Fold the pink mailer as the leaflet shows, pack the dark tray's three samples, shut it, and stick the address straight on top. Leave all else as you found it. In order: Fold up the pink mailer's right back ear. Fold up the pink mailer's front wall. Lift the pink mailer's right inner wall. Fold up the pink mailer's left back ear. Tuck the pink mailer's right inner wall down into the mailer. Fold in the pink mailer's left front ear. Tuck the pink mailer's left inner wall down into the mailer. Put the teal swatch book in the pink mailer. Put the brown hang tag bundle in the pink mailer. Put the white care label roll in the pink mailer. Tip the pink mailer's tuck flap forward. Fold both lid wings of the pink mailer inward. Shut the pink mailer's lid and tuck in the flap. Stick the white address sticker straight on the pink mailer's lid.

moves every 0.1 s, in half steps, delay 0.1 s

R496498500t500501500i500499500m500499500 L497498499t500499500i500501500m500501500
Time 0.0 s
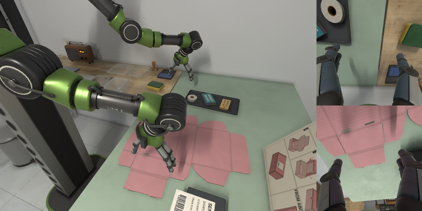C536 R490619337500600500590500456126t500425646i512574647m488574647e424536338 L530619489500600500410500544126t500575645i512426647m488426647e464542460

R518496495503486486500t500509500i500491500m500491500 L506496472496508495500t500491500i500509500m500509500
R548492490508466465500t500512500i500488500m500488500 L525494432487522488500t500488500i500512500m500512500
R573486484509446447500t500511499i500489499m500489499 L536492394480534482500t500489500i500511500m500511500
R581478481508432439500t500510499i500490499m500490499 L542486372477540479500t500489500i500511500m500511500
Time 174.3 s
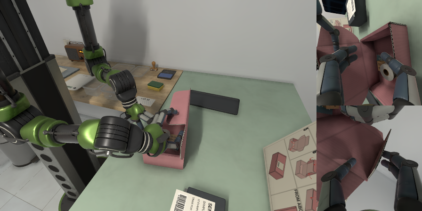C536 R512591352560520577463421549059t500460646i512536647m488535647e392583344 L492616362564555446458584535054t500536646i512464647m488465647e416582456

R513458484538518554500t500512498i500493499m500492499 Lt500514499
R496472446532516543500t500520495i500487497m500486497
R475484409516508524500t500529490i500477494m500477494 L499508503
R467498393487496499500t500528489i500476493m500476493 L506484498t500514500
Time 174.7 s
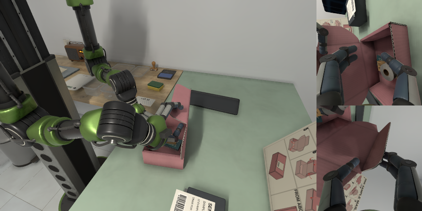C536 R513585348562522575489408536032t500476643i512526645m488524645e400583341 L492616362564555446458584535055t500536645i512464647m488465647e416582456

R468508396460486479500t500519493i500481495m500482495 L510456494
R475518409439480466500t500483508i500511505m500513505 L509438501499500496500
R480524420428478457500t500479510 L507436517498508494500t500500501i500504500m500504500
R485530433422476455500t500480508 L509458561495532487500t500489501i500511500m500510500
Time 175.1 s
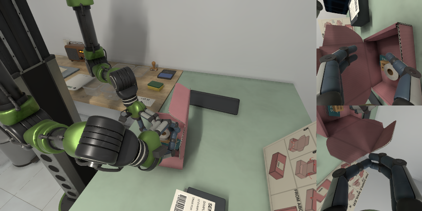C536 R508587331560531574476419553010t500487641i512515644m488514643e399583340 L493610361564555446458584535068t500549645i512464647m488465647e417583455

R489534444422478455500 L517482599494556479500t500488500i500510500m500505500
R494538464432480462500t500497501i500502500 L519496615494564472500t500489500i500505500m500505500
R498540479445484468500 L516502607495558470500t500488500i500503500m500504500
R503540490453488473500 L513506594497550469500t500491500i500501500m500501500
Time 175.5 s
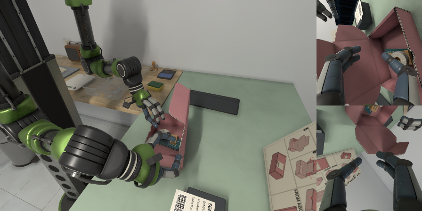C536 R507593322560545566452454575034t500474645i512525647m488525646e394583343 L496606375551546428478588541046t500536646i512473647m488472647e404581463

R505540496458488475500 L514508585499546470500t500497499i500504499m500504499
R506532504467490481500 L515508582501542470500t500497500i500501500m500501500
R505526513475492484500 L515508582502540467500t500497500i500502500m500502500
R506520521480494486500 L515508582504538466500t500491498i500504499m500505499
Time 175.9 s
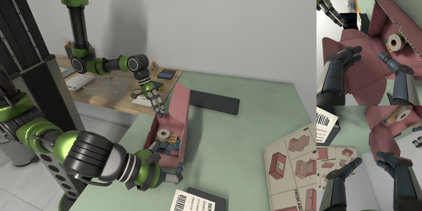C536 R508599321561552560442478578034t500474645i512525647m488525646e390583346 L498607389537538416504590543037t500529645i512476646m488475646e396579459

R505518524482496488500 L517506583505538464500t500499500i500500501m500501500
R503512518486498492500 L535500596509544451500t500500501i500498500m500499500
L560492610516552436500t500502501
L583484620527552421500
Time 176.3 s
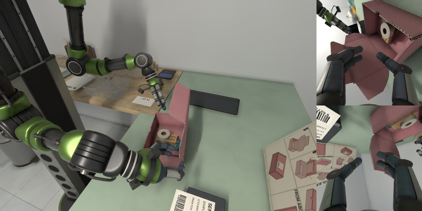C536 R509602324563553556439489579034t500474645i512525647m488525646e387582347 L502608403525534409534585541033t500526646i512476646m488476646e398580451

L598478619537546413500i500499500
L606474596547534407500
L609474565554524406500
L593476513551514420500
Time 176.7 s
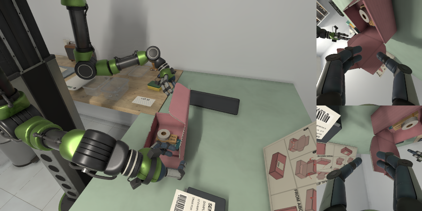C536 R509602324563554556439490579034t500474645i512525647m488525646e387582347 L518605421520542411578548540034t500526646i512475646m488476646e409582449

L570482471543508438500
L540488459526502462500
L517492467514500480500
hold
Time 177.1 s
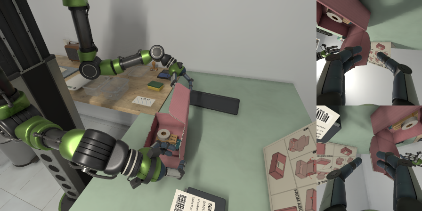C536 R509602324563554556439490579034t500474645i512525647m488525646e387582347 L530602419531552421590511543034t500526646i512475646m488476646e411582450

hold
hold
hold
hold
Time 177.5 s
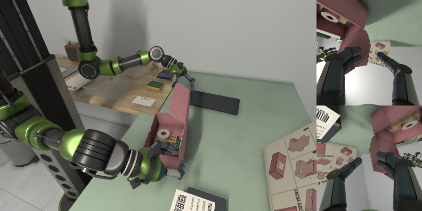C536 R509602324563554556439490579034t500474645i512525647m488525646e387582347 L530602417533552421590509543034t500526646i512475646m488476646e410582450

hold
R499500498 L498500501
hold
hold
L500500500
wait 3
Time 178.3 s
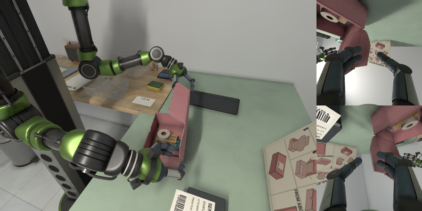C536 R509602324563554556439490579034t500474645i512525647m488525646e387582347 L530602417533552421590509543034t500526646i512475646m488476646e410582450

R507498517501500504500t500505500i500495500m500496500 L499498481501500504500t500495500i500504500m500504500
R512496532502500506500 L501498463503502507500
R520494546502500510500m500496500 L502496450502502512500i500504500
R520496546502502510500t500503499i500498499 L503496447502502512500t500497499
